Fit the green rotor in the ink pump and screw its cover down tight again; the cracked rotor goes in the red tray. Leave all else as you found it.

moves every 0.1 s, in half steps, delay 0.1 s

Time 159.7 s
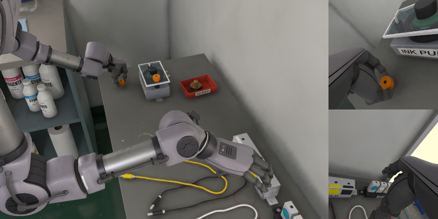C541 R542661377529595506593473476096t515488623i526605624m505606625r484606622l460602603e431619341 L444701532500600500461500408014t514476625i522436626m505457574r489460566l473463559e374611474

Li499514495m500500497
L500484500500496500500t503484496i499515495m500500497r500500497l500500498
L500460500500492500500m500500497r500500497l500500498
L500432500500488500500m500500497l500500498
L500410500500486500500m500500497r500500497l500500498
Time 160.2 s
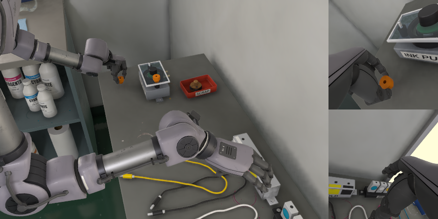C541 R542661377529595506593473476096t515488623i526605624m505606625r484606622l460602603e431619341 L444695532500600500464500407012t513474624i522437625m505457569r489460561l473462555e372611474

L510398502500478500500
L524398507500468502500m500500497r500499497l500499498
L550424514500452502500
L575458523500438500500
L593486525500430500500t504484496m500499498r500499499l500499499
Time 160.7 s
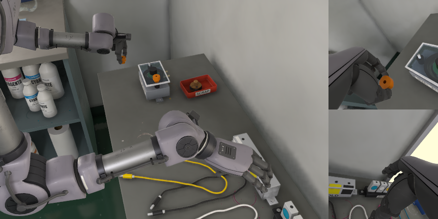C541 R542661377529595506593473476096t515488623i526605624m505606625r484606622l460602603e431619341 L449673534500600500489500401012t513474624i522437625m505457565r488459557l473462553e371609478

L599498526500428502500
L595506525500428502500
L581514521502432502500m500499499r500499499l500499499
L552522512502444502500
L524530503500458500500
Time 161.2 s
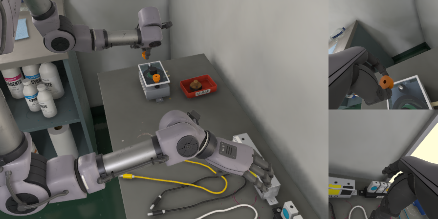C541 R542661377529595506593473476096t515488623i526605624m505606625r484606622l460602603e431619342 L474674540500600500555500416013t514474624i522437625m505455563r488457556l472460551e414615477

L504526500500476500500
hold
hold
hold
L498500500
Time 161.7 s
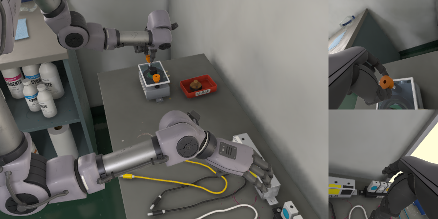C541 R542661377529595506593473476096t515488623i526605624m505606625r484606622l460602603e431619342 L475678540500600500567500425013t514474624i522437625m505455562r488457556l472460551e425613478

hold
L500502502
L500506502
L500508502
L500510500
